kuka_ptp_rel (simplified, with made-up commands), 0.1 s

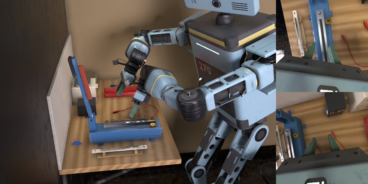R joints 85 60 -79 128 -132 86 82, 461 -276 158, 46 -12 -88, -24 -97 0, 40. L joints 90 3 -87 95 -129 87 54, 456 -88 130, 37 -10 -92, -57 -81 -14, 43. Torso joints 474. Base. Camera 875 1023 811, -33 -84 -44, -93 38 -1

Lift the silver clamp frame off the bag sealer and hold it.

L: PTP_REL {A1 -0.96, A2 -0.35, A3 0.72, A4 -0.74, A5 -2.73, A6 -0.34, A7 5.21}
